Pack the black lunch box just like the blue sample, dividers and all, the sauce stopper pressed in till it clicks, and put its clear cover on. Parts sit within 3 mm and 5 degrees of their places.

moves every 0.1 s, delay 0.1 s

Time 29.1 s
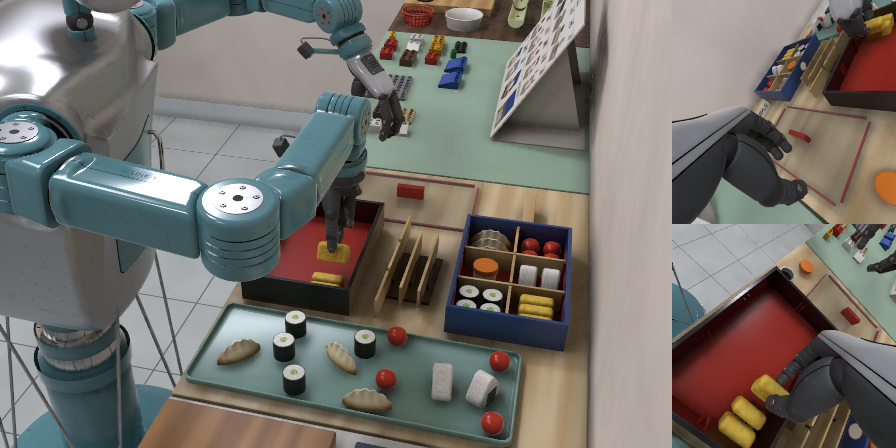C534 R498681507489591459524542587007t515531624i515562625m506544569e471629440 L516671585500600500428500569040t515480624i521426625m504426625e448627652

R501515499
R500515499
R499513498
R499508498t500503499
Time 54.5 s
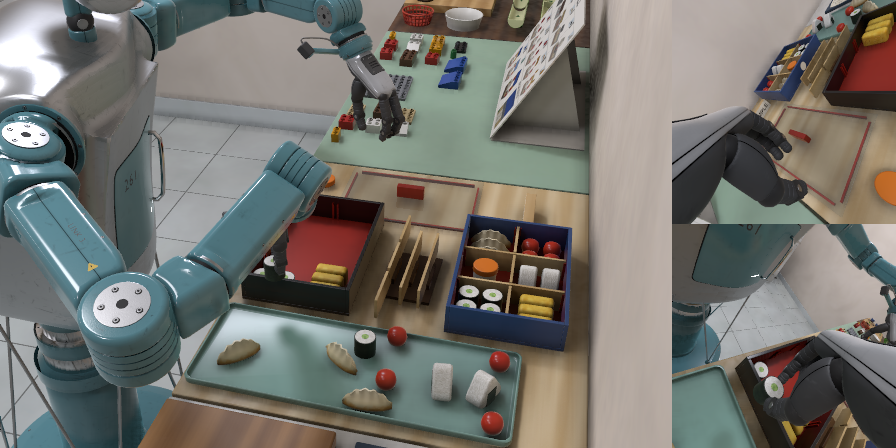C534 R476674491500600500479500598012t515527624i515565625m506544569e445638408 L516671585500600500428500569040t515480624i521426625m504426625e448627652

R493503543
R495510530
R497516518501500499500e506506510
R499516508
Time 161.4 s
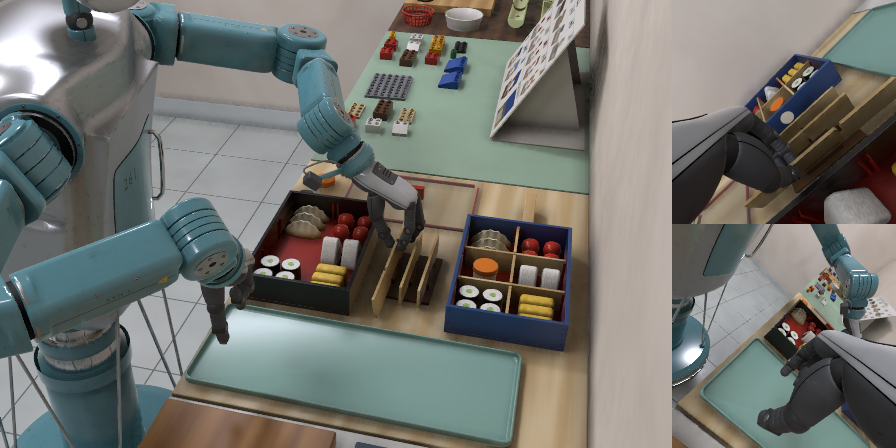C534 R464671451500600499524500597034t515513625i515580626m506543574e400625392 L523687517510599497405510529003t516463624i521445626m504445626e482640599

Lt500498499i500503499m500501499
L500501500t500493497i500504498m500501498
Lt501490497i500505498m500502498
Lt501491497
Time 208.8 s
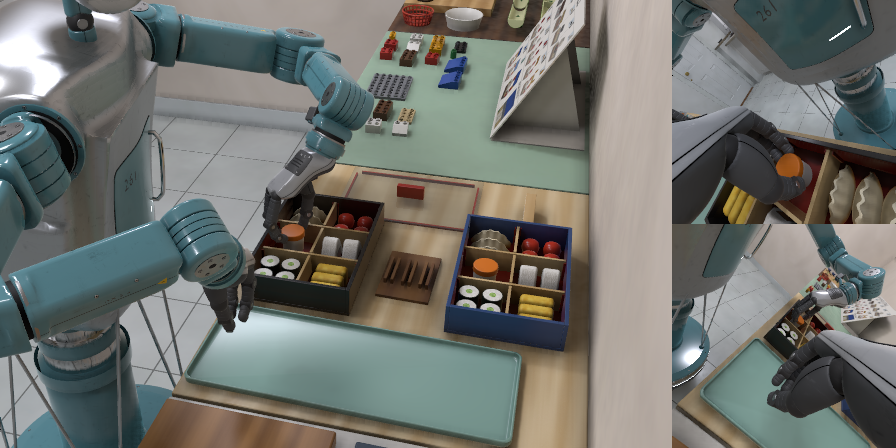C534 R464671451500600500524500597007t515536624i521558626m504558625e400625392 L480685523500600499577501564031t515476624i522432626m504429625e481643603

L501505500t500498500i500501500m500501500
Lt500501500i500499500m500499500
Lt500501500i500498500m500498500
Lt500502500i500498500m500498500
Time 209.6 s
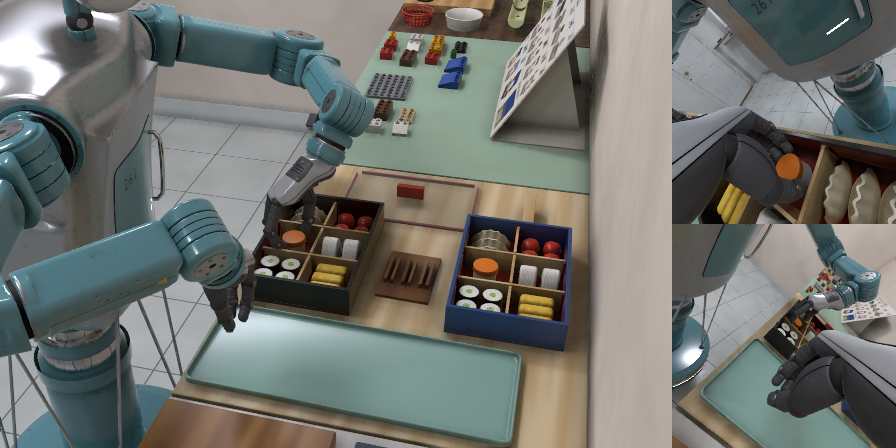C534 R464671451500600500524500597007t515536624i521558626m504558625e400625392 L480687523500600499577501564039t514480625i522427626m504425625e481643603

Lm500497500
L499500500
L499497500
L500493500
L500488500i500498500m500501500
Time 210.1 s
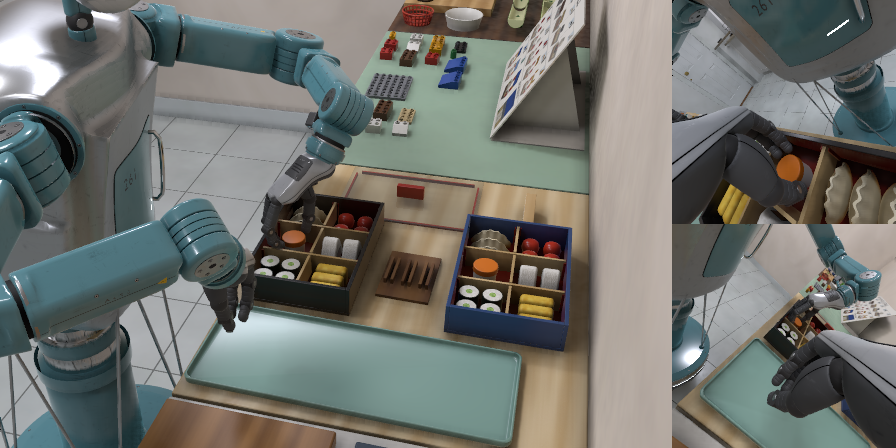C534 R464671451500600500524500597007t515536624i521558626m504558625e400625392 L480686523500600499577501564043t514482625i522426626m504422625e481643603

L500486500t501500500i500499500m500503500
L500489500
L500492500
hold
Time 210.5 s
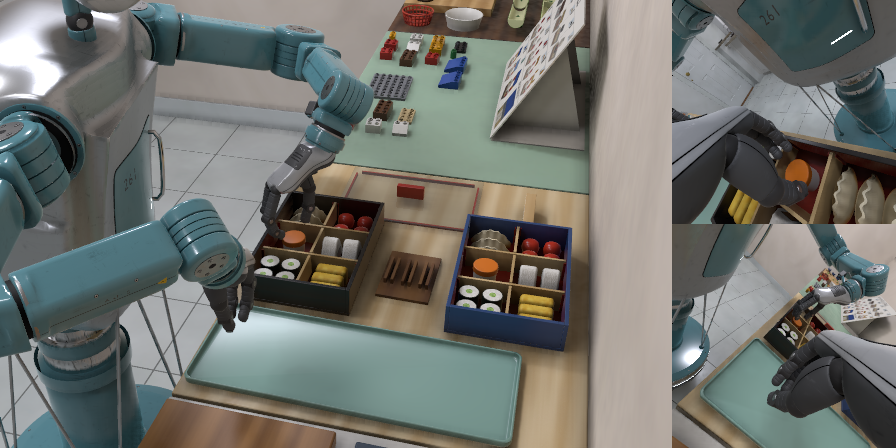C534 R464671451500600500524500597007t515536624i521558626m504558625e400625392 L480681523500600499577501564042t515482625i522425626m504424625e481641603

Li499500500
hold
hold
hold
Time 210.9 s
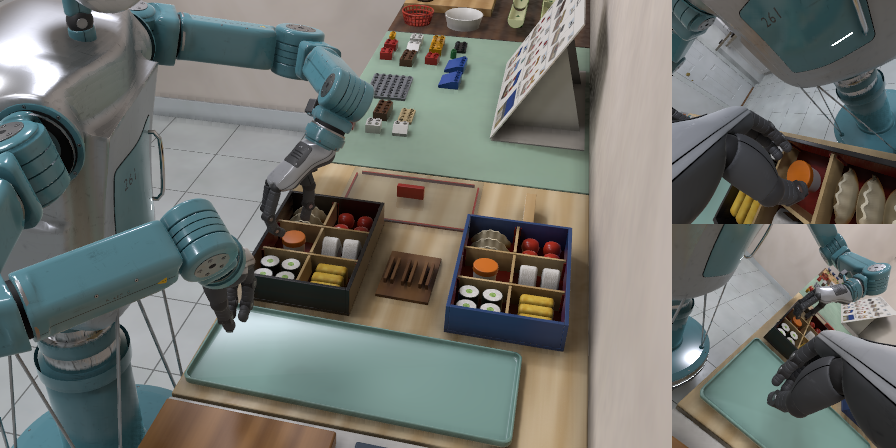C534 R464671451500600500524500597007t515536624i521558626m504558625e400625392 L480681523500600499577501564042t515482625i521425626m504425625e481641603

L505500503500498500500t500496500i500505500m500503500
L511500509500496500500t500495500i500506500m500509500
L521499517500493500500t500495500i500506500m500507500
L530499525500490500500t500495500i500506500
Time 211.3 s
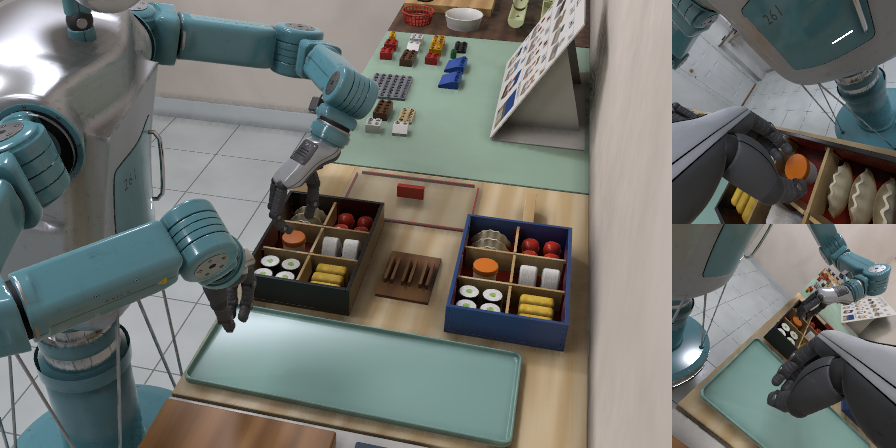C534 R464671451500600500524500597007t515536624i521558626m504558625e400625392 L483680526500600499574501567034t515478625i521430626m504430625e481640605

L539499531501487500500t500495500m500503500e495494522
L544499535501486500500t500495500e495492520
L546499537500485500500t500494499i500505499m500503500e494494518
L545499537500485500500t500498500i500501500m500501500e495495515
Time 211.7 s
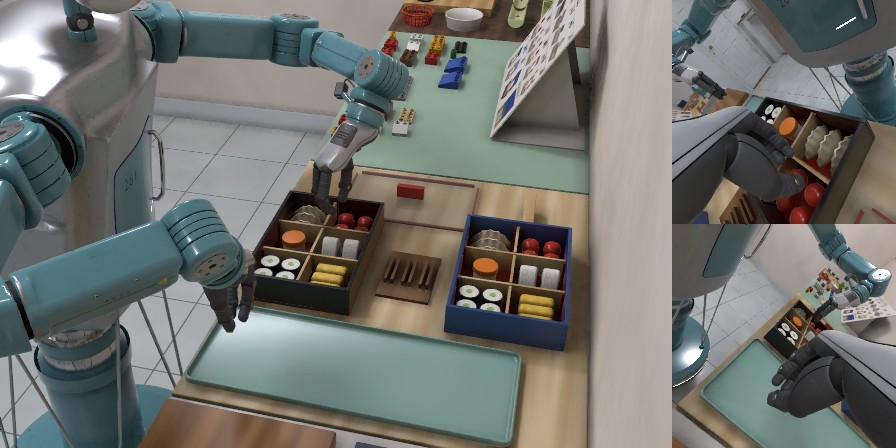C534 R464671451500600500524500597007t515536624i521558626m504558625e400625392 L501680539499600500560501580024t515473625i521434626m504434625e479639613

L545499537501485500500e497495510
L544499536501485500500i500498500e499494505
L540499532501486499500
L535499528500488499500
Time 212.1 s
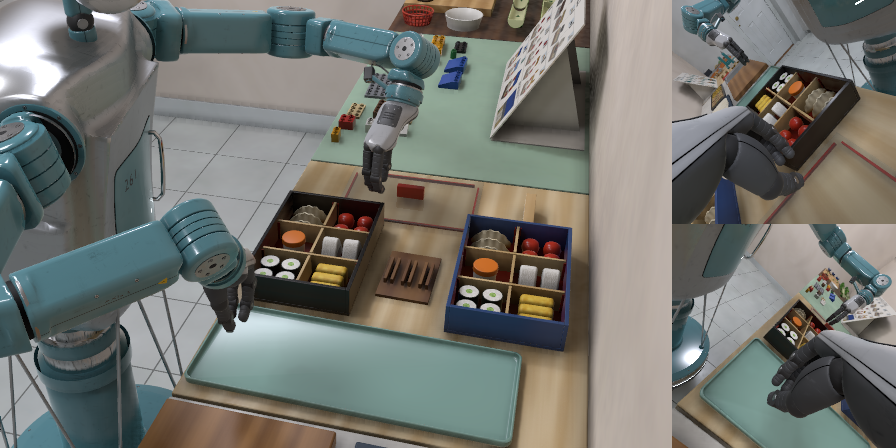C534 R464671451500600500524500597007t515536624i521558626m504558625e400625392 L520680555499600500541501591022t515472625i521435625m504435625e477636618

L529499522500491499500
L522499517501493500500
L514499512501495500500
L508500507501497499500
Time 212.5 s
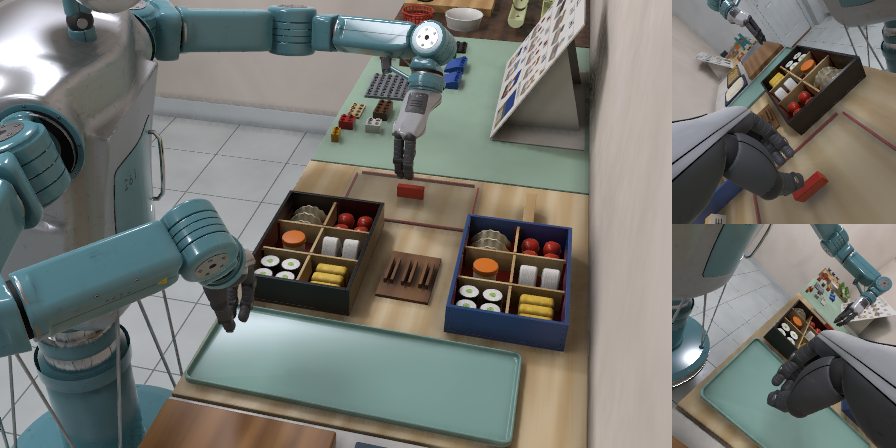C534 R464671451500600500524500597007t515536624i521558626m504558625e400625392 L531679564499600500528501596022t515472625i521435625m504435625e478635616

L504501503
L502500501500499500500
hold
hold
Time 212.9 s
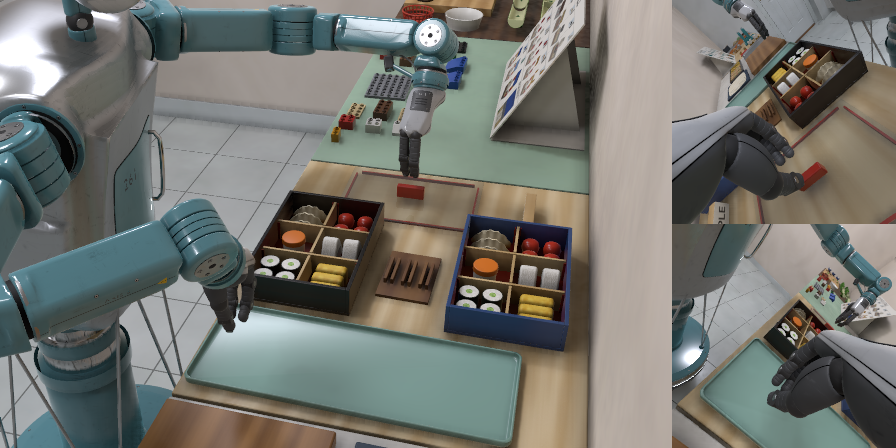C534 R464671451500600500524500597007t515536624i521558626m504558625e400625392 L533679565499600500526500597022t515472625i521435625m504435625e479634616

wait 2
L500508500
L500517500500500499500
L500525500
L500527501
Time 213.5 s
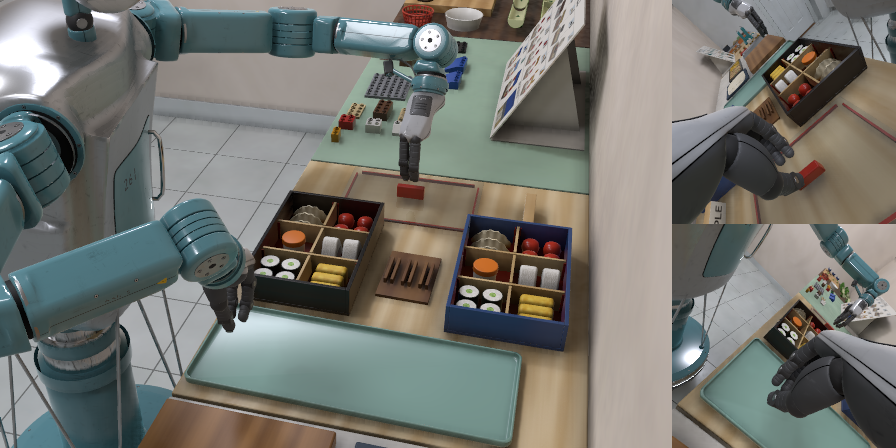C534 R464671451500600500524500597007t515536624i521558626m504558625e400625392 L533683565500600500526500597022t515472625i521435625m504435625e478636615

L500522500500501500500
L500514500
L500507500
hold
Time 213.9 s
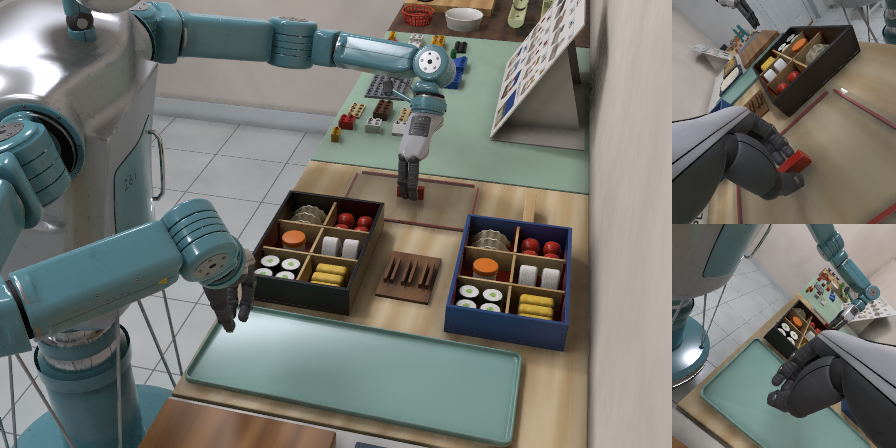C534 R464671451500600500524500597007t515536624i521558626m504558625e400625392 L533692565500600500527500596022t515472625i521435625m504435625e478641614

hold
Lt500496500i500503500m500503500
Lt500494500i500505500m500505500
Lt500494500
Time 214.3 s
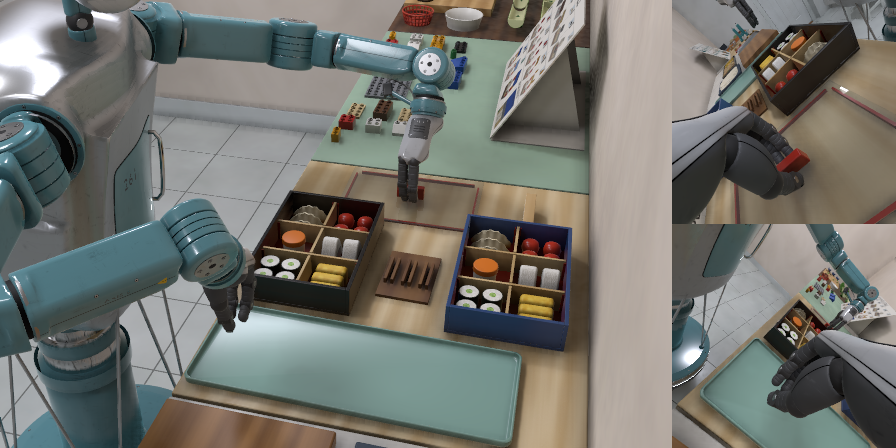C534 R464671451500600500524500597007t515536624i521558626m504558625e400625392 L533692565500600500527500596019t515470625i521436625m504436625e478641614

Lt500494500i500505500m500505500
Lt500495500i500505500m500505500
Lt500500499i500505500m500505500
Lt500496498i500502499m501501499
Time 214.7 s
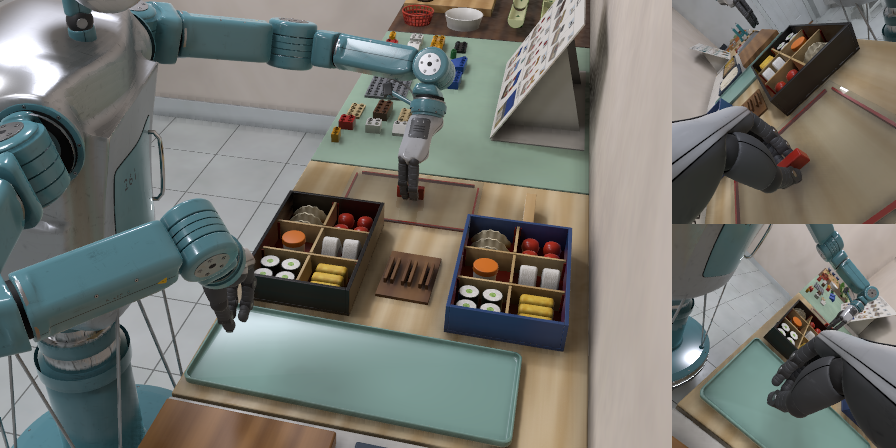C534 R464671451500600500524500597007t515536624i521558626m504558625e400625392 L533692565500600500527500596010t515465625i521441626m504441626e478641614

Lt501489496i500505497m501502498
Lt502482494i500507497m501502498
Lt501482494i500509497m500504498
Lt501484495
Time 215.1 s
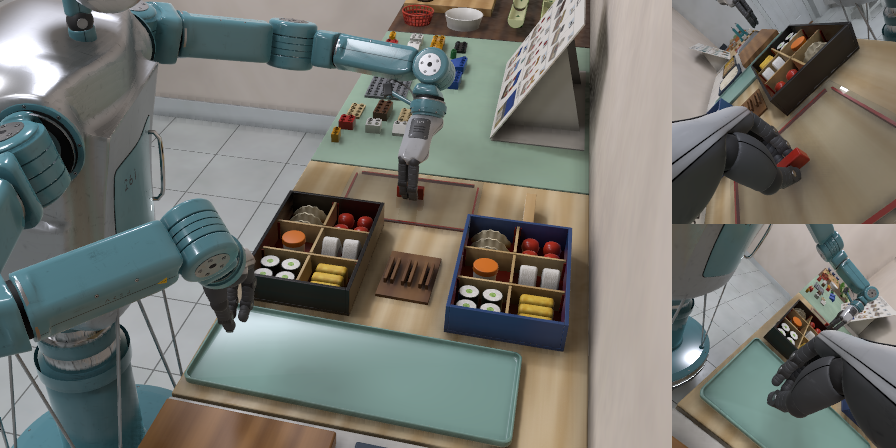C534 R464671451500600500524500597007t515536624i521558626m504558625e400625392 L533692565500600500527500596008t516464624i521441625m505441625e478641614

Lt501485495m500505498
Li499510496
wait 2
L500493500
L500485500
L500473500e501485505
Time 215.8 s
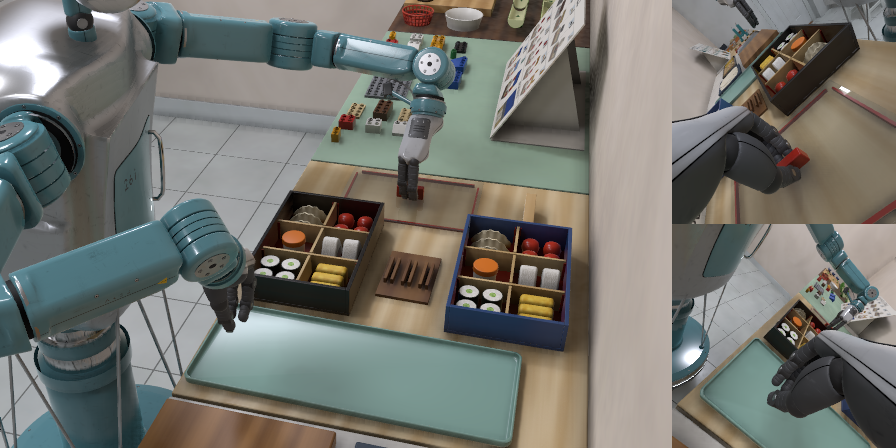C534 R464671451500600500524500597007t515536624i521558626m504558625e400625392 L533692565500600500527500596007t516463624i521442625m504441625e478641614

L499465500e501481506
L498466499500498500500e500484506
L497473495500496500500e498489507
L490485489500489500500e493496516
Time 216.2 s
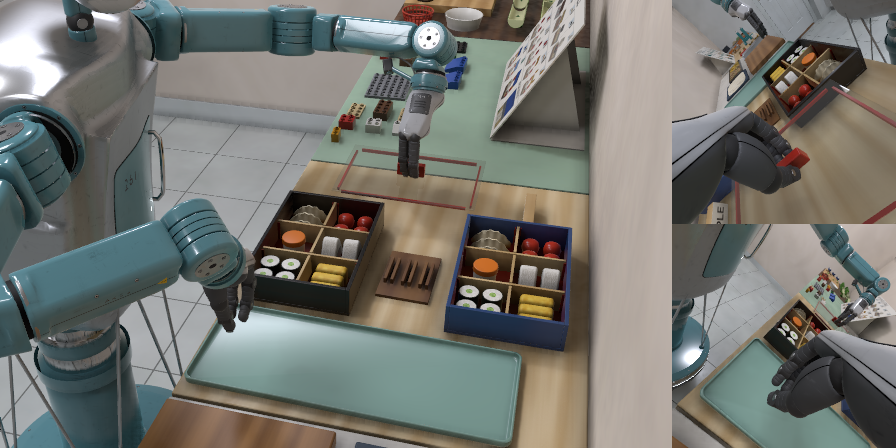C534 R464671451500600500524500597007t515536624i521558626m504558625e400625392 L532679565500600500526500597007t515463624i521442625m504441625e478634617

L483494481500481500500e488501524
L475498473500473500500e485501528
L469499467500467500500
L467499464500465500500
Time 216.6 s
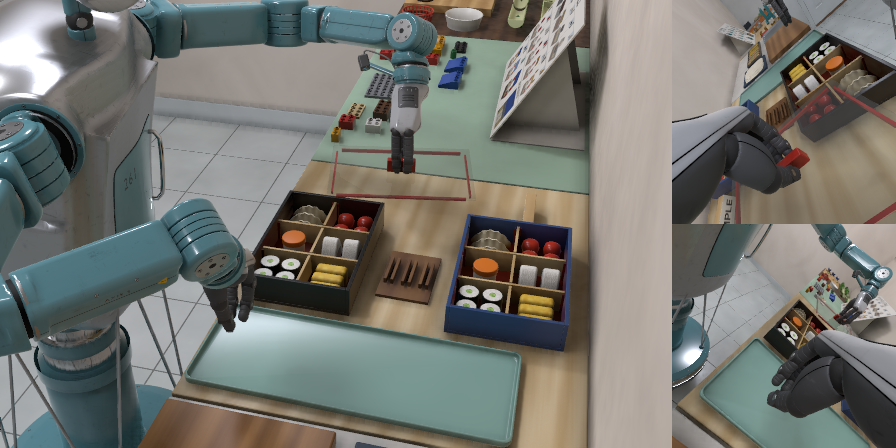C534 R464671451500600500524500597007t515536624i521558626m504558625e400624392 L526675557501600501500499600007t515463624i521442625m504441625e474633625

L467499464499466500500
L467499464499467501500e502501497
L468499465499467501500e509506485
L469499465499466500500
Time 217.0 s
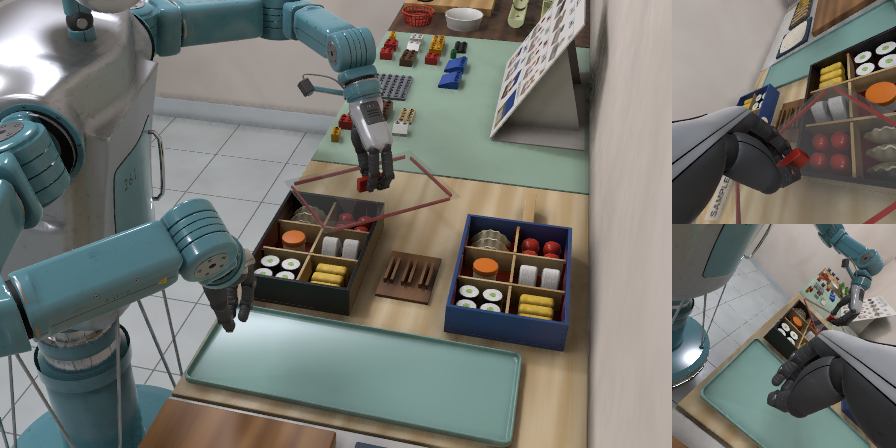C534 R464671451500600500524500597007t515536624i521558626m504558625e400625392 L511675542500600502452499588007t515463624i521442625m504441625e472632629

L469499464499465500500
L471499467499467500500
L475499471499471500500e518499452
L479499476499476500500e514495455
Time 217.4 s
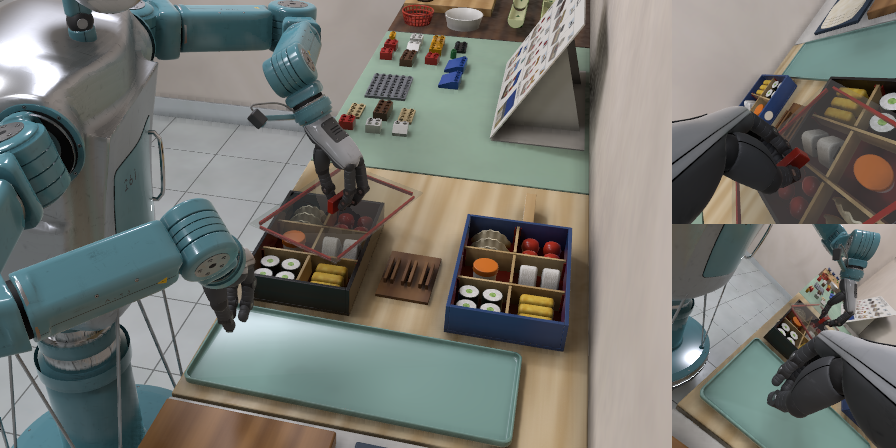C534 R464671451500600500524500597007t515536624i521558626m504558625e400625392 L498675528500600501416500554007t515463624i521442625m504441625e479634614

L484500481500481500500e509497461
L489503488500488500500t503485495e504501472
L494506494500494500500e502503487
L498506498
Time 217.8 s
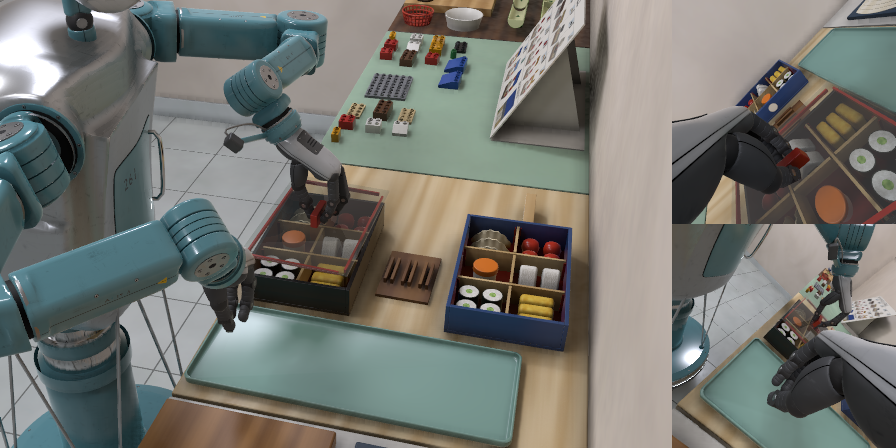C534 R464671451500600500524500597007t515536624i521558626m504558625e400624392 L491675519500600500404500529007t516463624i521442625m504441625e483633598

hold
hold
hold
hold
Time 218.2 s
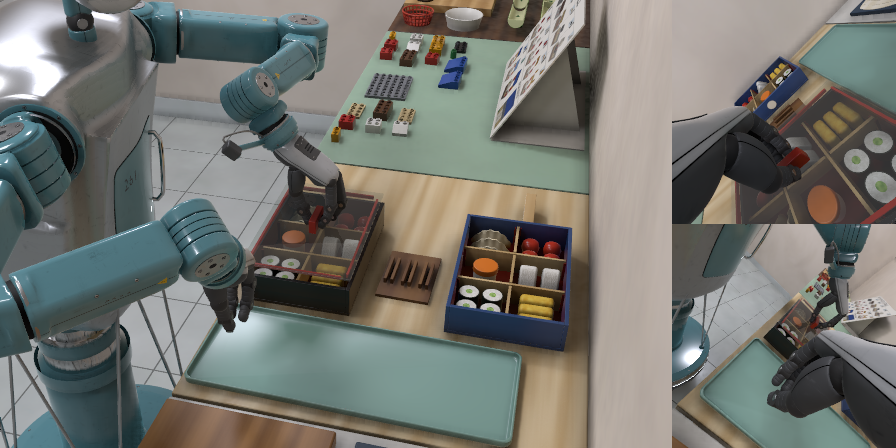C534 R464671451500600500524500597007t515536624i521558626m504558625e400625392 L490677519500600500404500527007t516463624i521442625m504441625e484634597

L500501500
L500502500
L501502500
L501503500501501499500
L500504500
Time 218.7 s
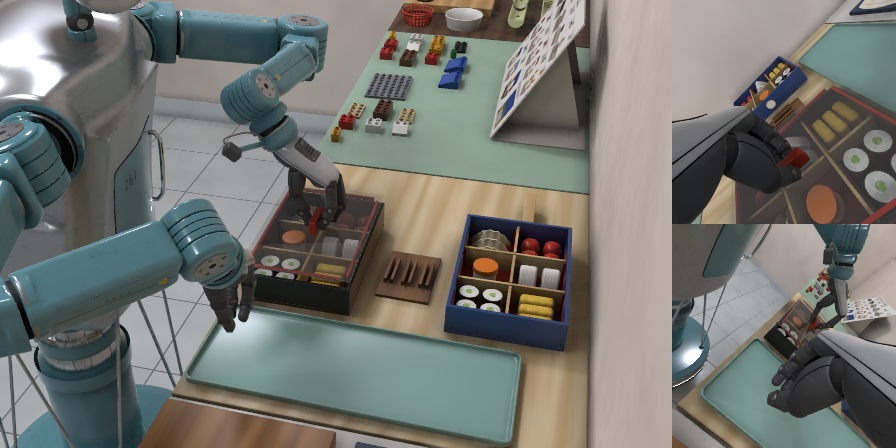C534 R464671451500600500524500597007t515536624i521558626m504558625e400625392 L490678519500600500404500527007t516463624i521442625m504441625e483635597

L499503500
L500503500
L500504500
L500503500
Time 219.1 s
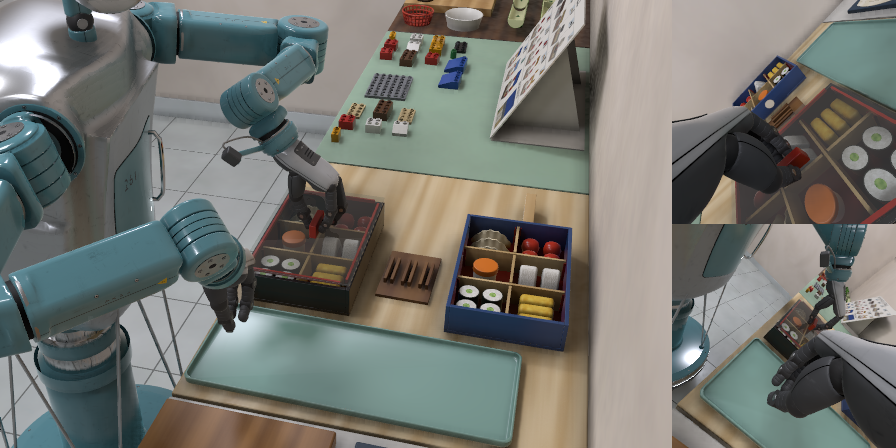C534 R464671451500600500524500597007t515536624i521558626m504558625e400625392 L491679519501600501404501528007t516463624i521442625m504441625e483635597

L500502500
hold
hold
hold
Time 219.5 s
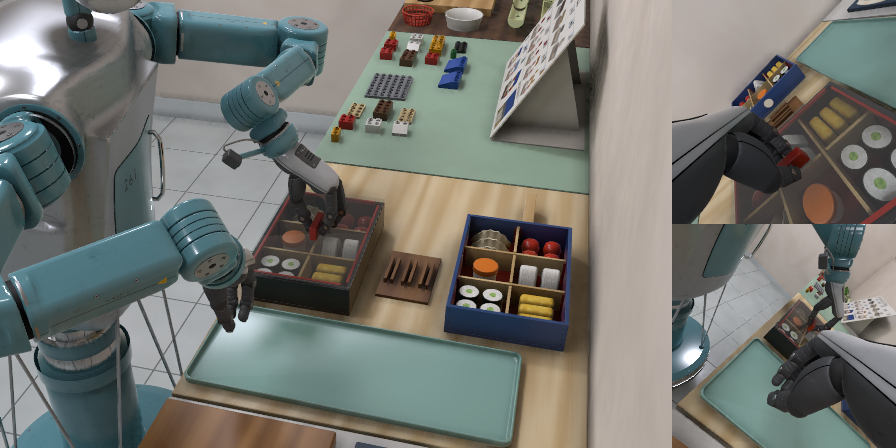C534 R464671451500600500524500597007t515536624i521558626m504558625e400625392 L491680519501600501404501528007t516463624i521442625m504441625e483636597

L500503500
L500506500
L500508500
L499510501
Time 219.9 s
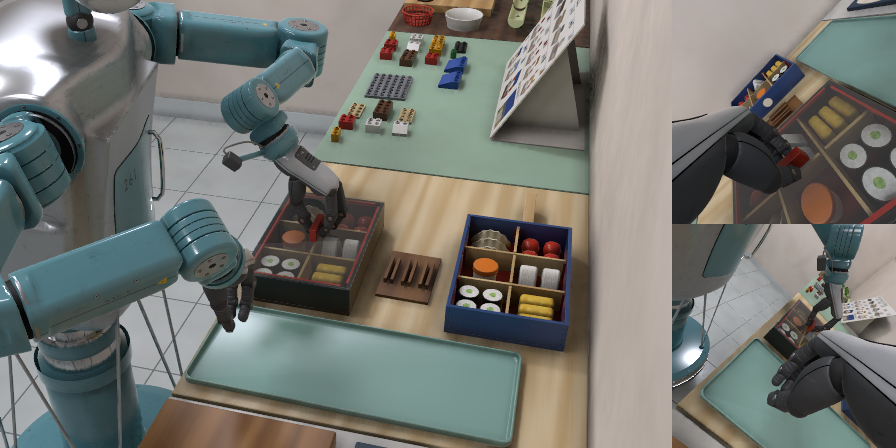C534 R464671451500600500524500597007t515536624i521558626m504558625e400625392 L491681519501600501404501528007t516463624i521442625m504441625e483637597

L499513501
L500515501500500501500t501485495
L500516501
L500515501
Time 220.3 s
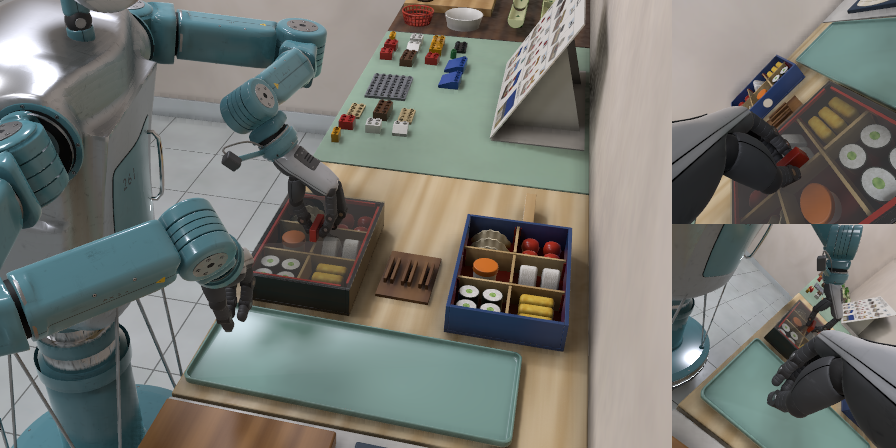C534 R464671451500600500524500597007t515536624i521558626m504558625e400625392 L491681519502600499404502528007t516463624i521441625m504441625e483637598

L500511501
L500507501
L500504501
L500500501
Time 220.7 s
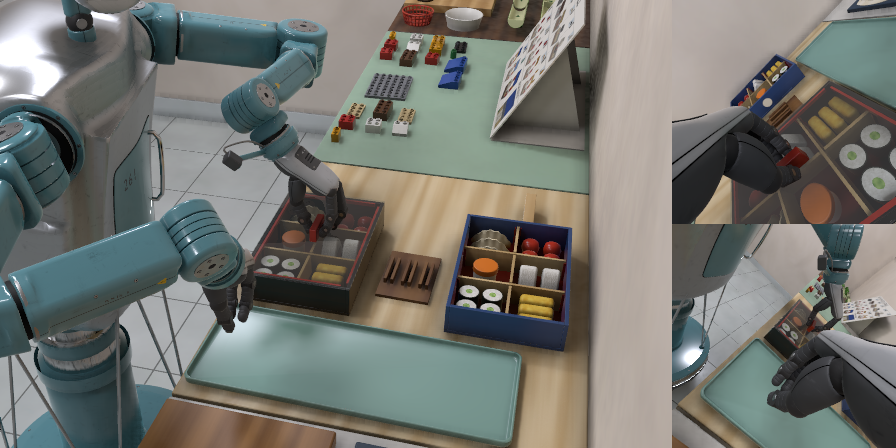C534 R464671451500600500524500597007t515536624i521558626m504558625e400625392 L491681519501600500404501528007t516463624i521442625m504441625e483637598

L500499500
L500498500
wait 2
Lt501488496i499507497m500504498
Lt500496499i500502500m500501500
Lt500501500i500499500m500499500
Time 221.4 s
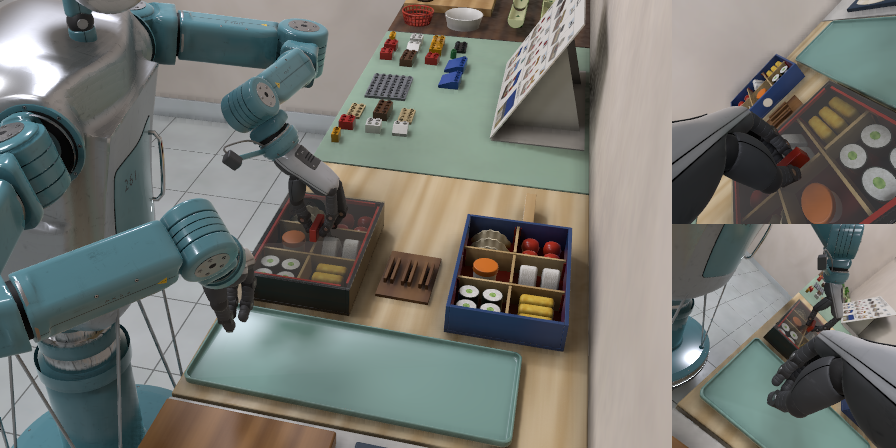C534 R464671451500600500524500597007t515536624i521558626m504558625e400625392 L491681519501600500404501528008t516463624i521441625m504441625e483637597

Lt500501500i500499500m500499500
L500500500t500502500i500498500m500498500
Lt500502500i500498500m500498500
Lt500507500i500495500m500494500
Lm500495500
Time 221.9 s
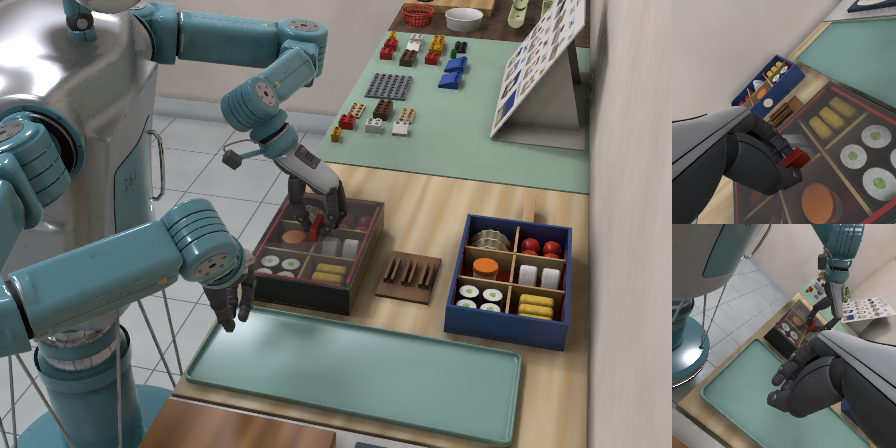C534 R464671451500600500524500597007t515536624i521558626m504558625e400625392 L491681519501600500404501528014t516466625i521438625m504438625e483637597

hold
Lt499502500
L500499500
L500494500
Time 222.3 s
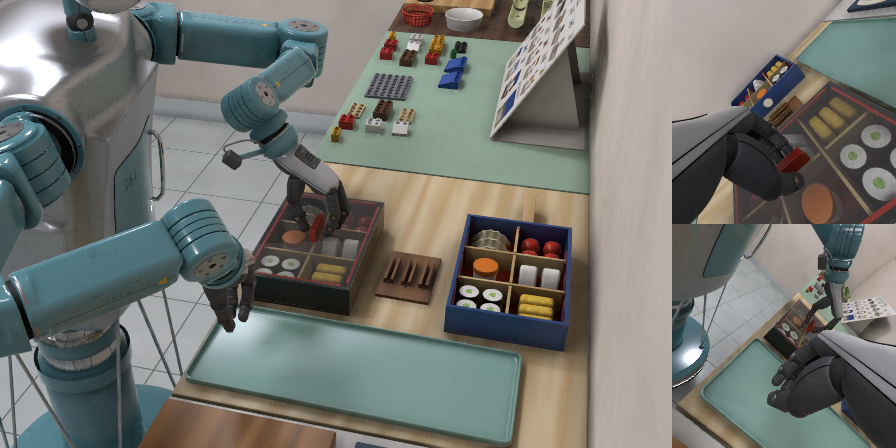C534 R464671451500600500524500597007t515536624i521558626m504558625e400625392 L491681519501600500404501528023t515472625i521434625m504434625e483637597

L500489501
L501483501e502487502
L503480503500501500500
L510484511500503500500
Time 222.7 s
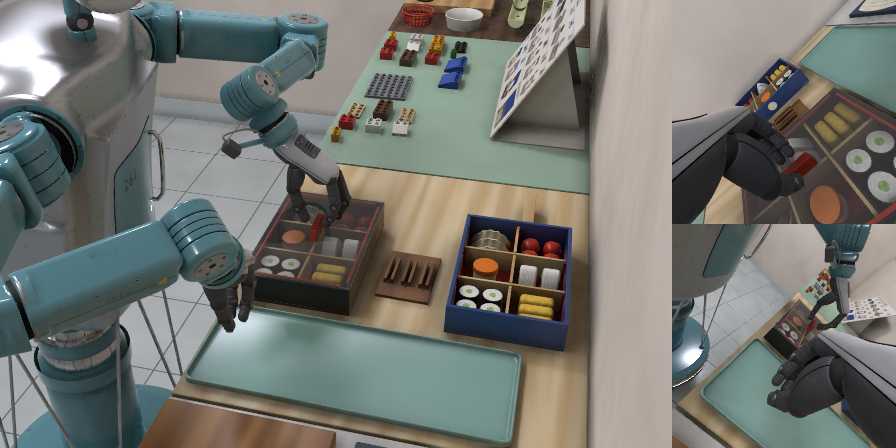C534 R464671451500600500524500597007t515536624i521558626m504558625e400625392 L491675519501600500404501528024t515472625i521434625m504434625e483634598

L518490521500506500500
L527493531500509500500
L534494539500512500500
L537494543500513500500
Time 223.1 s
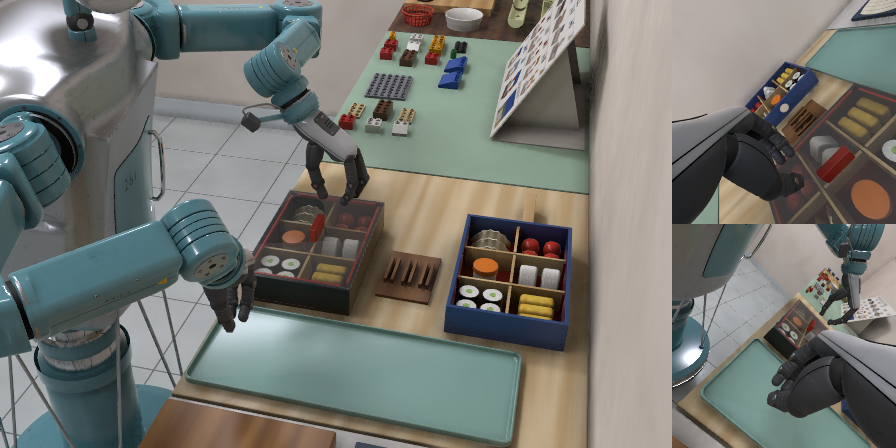C534 R464671451500600500524500597007t515536624i521558626m504558625e400625392 L500671529501600500408501538024t515472625i521434625m504434625e481631609

L538493544500513501500e478494545
L538493544500513500500e479493536
L538493543500513500500
L535494539500512500500
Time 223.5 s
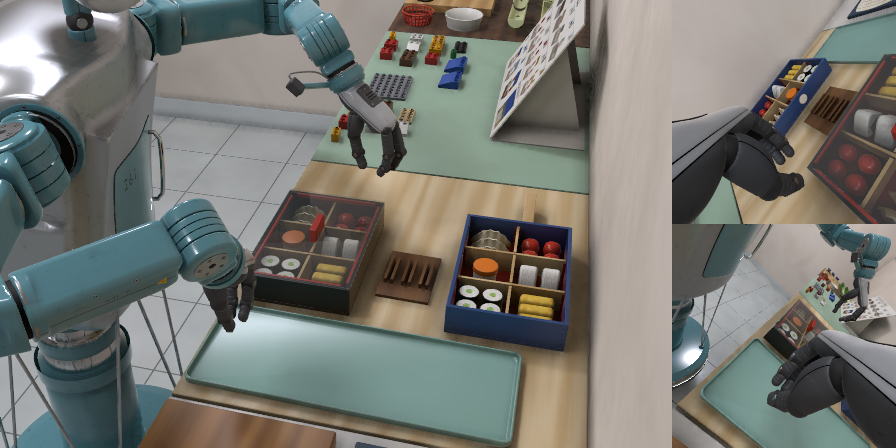C534 R464671451500600500524500597007t515536624i521558626m504558625e400625392 L516668548501600500417500555024t515472625i521434625m504434625e472629629

L530495534500510500500
L524496528500508500500
L519497522500507499500
L513498514500505499500
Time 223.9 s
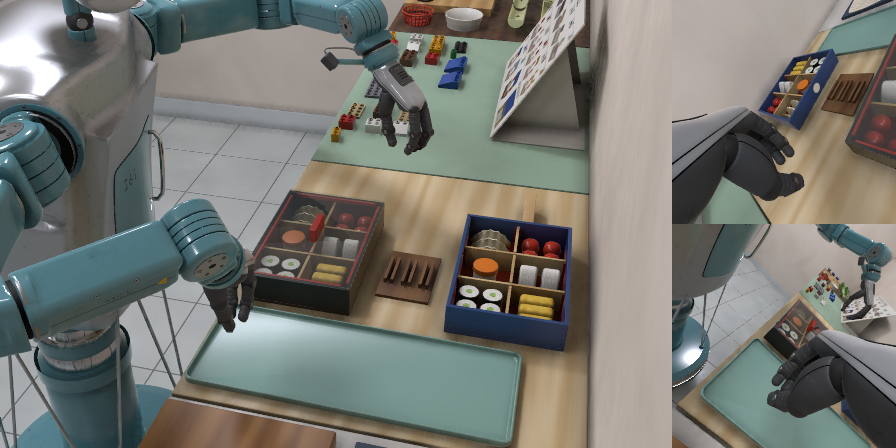C534 R464671451500600500524500597007t515536624i521558626m504558625e400625392 L528665562500600499425500566024t515472625i521434625m504434625e468628635

L507499508
L503499503501501500500
hold
L500500500
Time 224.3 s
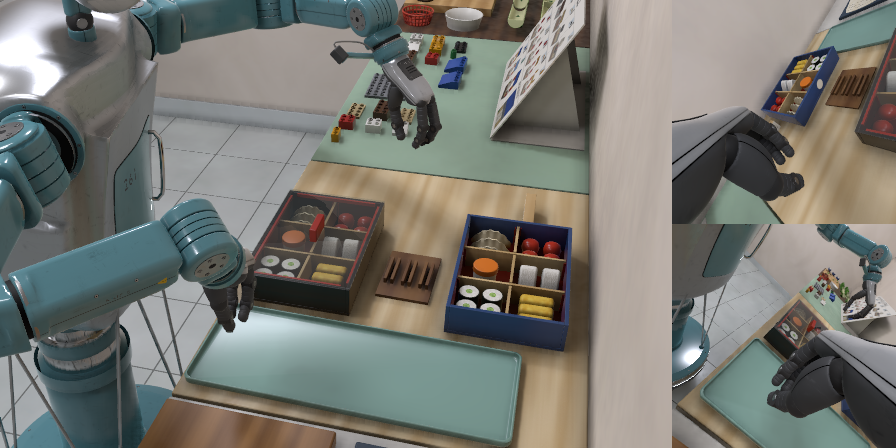C534 R464671451500600500524500597007t515536624i521558626m504558625e400625392 L531665565500600500428500569024t515472625i521434625m504434625e467628636

hold
hold
hold
hold
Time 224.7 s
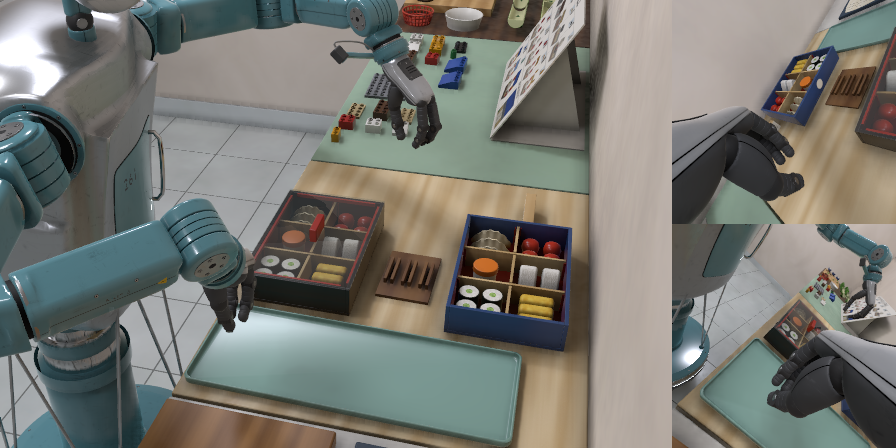C534 R464671451500600500524500597007t515536624i521558626m504558625e400625392 L531665565500600500428500569024t515472625i521434625m504434625e467628636

hold
hold
hold
hold
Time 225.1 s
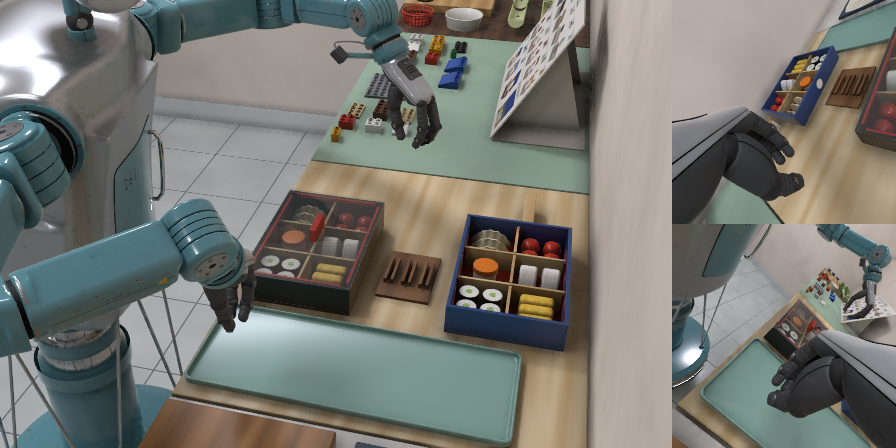C534 R464671451500600500524500597007t515536624i521558626m504558625e400625392 L531665565500600500428500569024t515472625i521434625m504434625e467628636

done
